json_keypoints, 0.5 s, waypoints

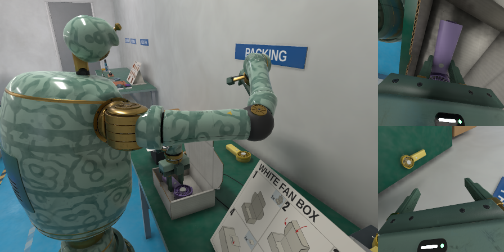R 671 -217 361, 57 48 -67, 22 70 68, 110. L 316 -136 47, 0 0 -100, 98 -22 0, 37. Base. Camera -185 -717 605, 66 65 -37, 70 -72 -2
{"right": {"points": [602.5, -274.0, 440.8, 656.9, -262.0, 316.3, 685.0, -171.4, 405.1]}, "left": {"points": [316.3, -135.9, 167.0, 343.9, -142.1, 47.0, 288.6, -129.5, 47.0]}, "base": [0.0, 0.0, 0.000]}

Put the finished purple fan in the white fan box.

{"right": {"points": [601.8, -273.4, 441.3, 656.6, -261.3, 316.8, 684.4, -170.7, 405.8]}, "left": {"points": [315.8, -135.5, 143.0, 350.7, -143.6, 23.2, 281.8, -128.0, 22.8]}, "base": [0.0, -0.2, 0.000]}
